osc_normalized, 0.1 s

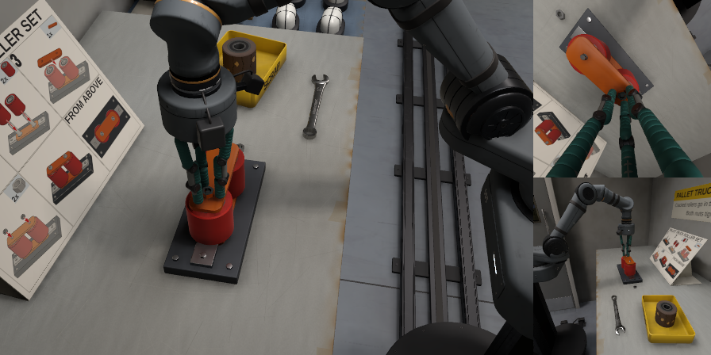R 587 57 129, 0 1 -100, -100 1 0, 24. Base. Camera 408 599 757, 11 -67 -73, -99 -17 1

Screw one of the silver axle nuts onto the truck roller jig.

[-0.001, 0.001, -0.003, 0.002, -0.007, 0.350, 0.63, 0.000, 0.000, 0.000]
